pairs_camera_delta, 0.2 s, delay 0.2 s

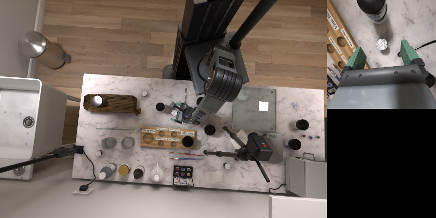R 81 21 1081, -47 -8 88, 34 -93 9, 88. Base. Camera 1175, 0 -10 -100

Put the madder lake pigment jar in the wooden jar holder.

position x=-11 y=+1 z=+34 grip=-28 | base forward=+0 left=+0 turn_left=+0.0
